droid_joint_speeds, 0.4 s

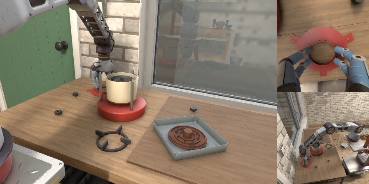R joints -14 71 54 0 54 -69, 941 175 22, 1 1 -100, 14 99 1, 62, tips 18 -40 146, 18 39 146, -18 38 146, -18 -40 146. Torso joints 522. Camera 119 -330 402, 86 33 -39, 38 -93 4

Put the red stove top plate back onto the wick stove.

[0.00, -0.04, 0.03, 0.00, 0.01, 0.00, 0.64, 0.000, 0.014, -0.002, 0.000, -0.017, -0.003, 0.000, -0.017, -0.003, 0.000, 0.016, -0.003, 0.000]
